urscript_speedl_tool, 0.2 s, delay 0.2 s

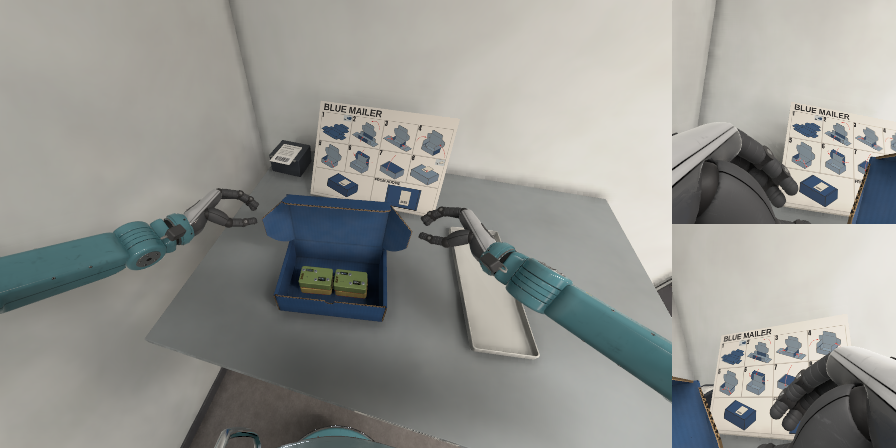R 199 451 392, -76 51 40, 30 -27 91, 24, tips 15 28 124, 21 67 125, 4 67 125. L -196 451 439, 84 50 22, 8 27 -96, 25, tips 16 -27 125, 21 -67 125, 4 -67 126. Base. Head 0 48. Camera 645, 0 75 67, 100 0 0

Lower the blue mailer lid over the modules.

speedl(in_tool([0.025, 0.033, 0.054, 0.01, -0.01, 0.02]), a=5) # right
rq_move(191) # right
set_thumb([0.000, 0.000, 0.000]) # right
set_index([0.000, 0.000, 0.000]) # right
set_middle([0.000, 0.000, 0.000]) # right
speedl(in_tool([0.029, -0.031, 0.054, -0.02, 0.01, -0.03]), a=5) # left
rq_move(188) # left
set_thumb([0.000, 0.000, 0.000]) # left
set_index([0.000, 0.000, 0.000]) # left
set_middle([0.000, 0.000, 0.000]) # left
set_base([0.000, 0.000, 0.00])
set_head([0.00, 0.00])
